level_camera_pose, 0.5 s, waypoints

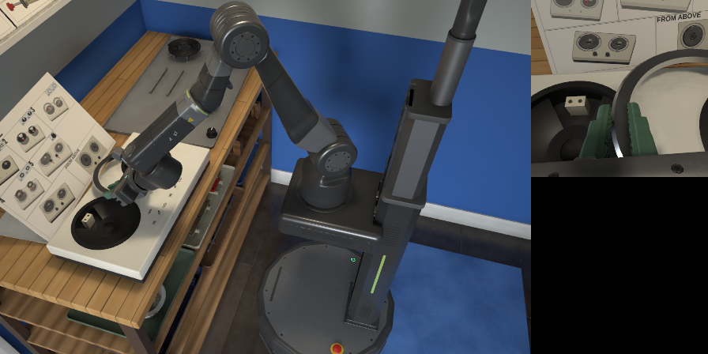R -419 893 762, -77 60 22, 26 -1 97, 16. Base. Camera 1016, 0 74 67, 100 0 0
R395723440423560522526499597016 B500500500

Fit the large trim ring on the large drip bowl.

R394724417421557524529499596000
